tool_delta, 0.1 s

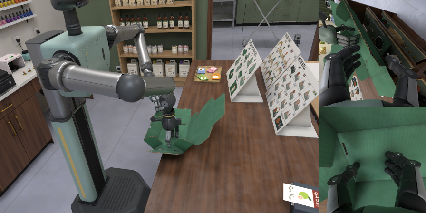R -8 799 963, 1 100 0, 23 -1 97, 59, tips 0 -40 145, 23 37 146, 0 37 146, -23 37 146. L -60 774 1189, 24 54 -81, -16 84 52, 60, tips 0 40 145, 23 -37 146, 0 -38 146, -23 -37 147. Base. Camera 819, -4 53 85, 100 8 0

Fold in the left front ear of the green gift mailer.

R501498510501500500502t500501500i500502502m500503501r500501501 L499500500500500500501t500500500m500500500r500500500 B500500500
